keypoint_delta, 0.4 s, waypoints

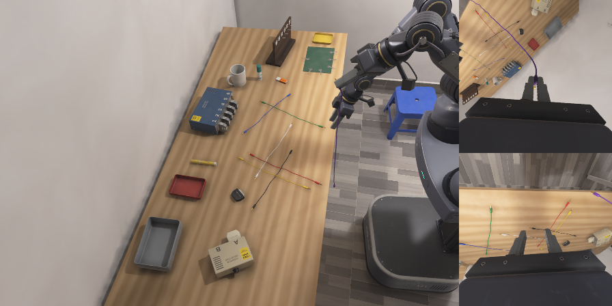R 288 1180 984, -38 92 -13, -8 -17 -98, 39. L 211 688 706, -67 73 15, -69 -52 -51, 7. Base. Camera 1372, -10 80 59, 99 12 0

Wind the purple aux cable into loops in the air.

R536477421431465485465467471 L480504486486481507474483469 B500500500
